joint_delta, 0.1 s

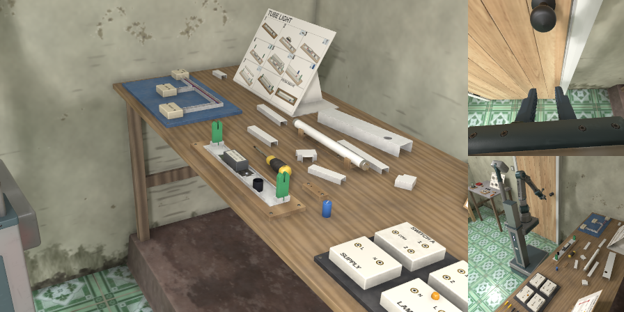R joints -47 14 -50 139 145 15 42, 526 2 1014, 69 -2 -73, -4 -100 -1, 28. Torso joints 537. Base. Camera -1152 70 1528, 74 -50 -44, -56 -83 1

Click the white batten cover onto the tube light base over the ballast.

R502501502499499500501500 B525499447
